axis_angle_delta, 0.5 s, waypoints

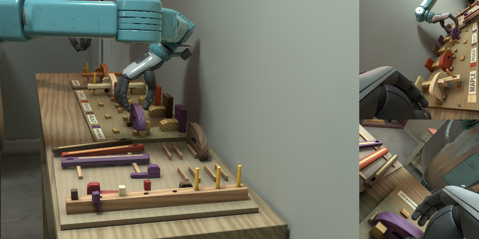R 407 -319 77, 1 0 -100, -85 53 0, 30, tips 15 24 124, 24 69 125, 7 69 125. L 598 180 144, 7 -25 -96, -25 93 -26, 5, tips 15 -37 124, 21 -56 125, 4 -57 125. Base. Camera -463 -1272 424, 71 65 -28, 69 -73 4

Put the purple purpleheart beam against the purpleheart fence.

right position: 0.9 3.4 3.3; rotation: 0.07 0.09 -0.99 26.5; gripper: 3.0; thumb: 0.0 0.1 0.0; index: 0.0 -0.1 0.0; middle: 0.0 0.0 0.0
left position: 0.0 0.0 0.0; gripper: 0.5; thumb: 0.0 0.0 0.0; index: 0.0 0.0 0.0; middle: 0.0 0.0 -0.1
